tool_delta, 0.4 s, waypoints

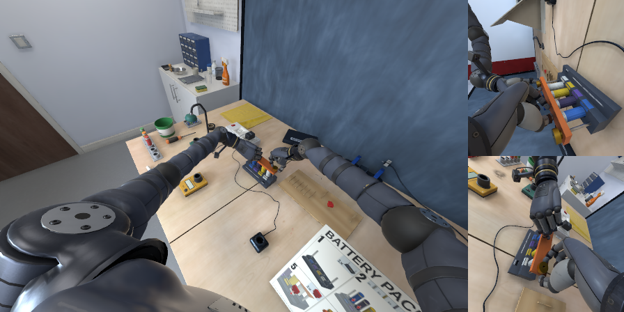R 193 571 486, 0 100 0, -52 0 85, 16, tips 10 24 124, 16 65 124, 7 44 64, -10 43 57, -22 42 52. L 121 574 562, 68 60 42, -53 1 85, 1, tips 15 -35 124, 16 -59 126, 7 -43 74, -9 -40 66, -22 -39 60. Base. Head 29 46. Camera 687, 0 71 70, 100 0 0

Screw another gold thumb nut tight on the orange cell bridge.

R499501502500500500493t504506500i499497501m500499510r500498509l501498508 L512500507500503501501t500500501i502498501m500500500r500500500l500500499 B500500500
